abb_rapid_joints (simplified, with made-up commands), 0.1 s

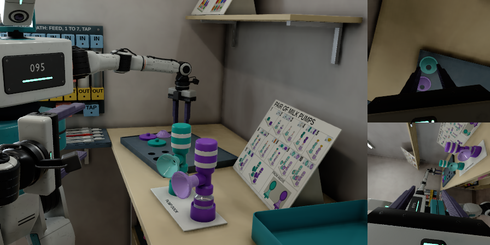R joints 80 55 -87 72 -4 91 -8, 451 -168 310, -31 95 0, 0 0 -100, 90. L joints 101 103 -109 47 93 -83 24, 147 806 71, 0 0 -100, 98 -17 0, 52. Torso joints 379. Base. Camera 999 -733 529, -46 85 -25, 87 49 3
T_ROB_R: MoveAbsJ [79.7,54.8,-87.5,72.1,-3.8,90.9,-7.5], v10, fine, tool0;
T_ROB_R: g_MoveTo 89.6;
T_ROB_L: MoveAbsJ [101.1,103.3,-108.7,46.8,93.4,-82.7,23.8], v10, fine, tool0;
T_ROB_L: g_MoveTo 52.4;
Set_torso [379.0];
Set_base [0.0,0.0,0.0];

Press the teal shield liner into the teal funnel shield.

T_ROB_L: MoveAbsJ [101.5,102.3,-113.9,45.9,96.9,-79.3,23.5], v300, fine, tool0;
Set_base [0.0,-0.1,0.0];
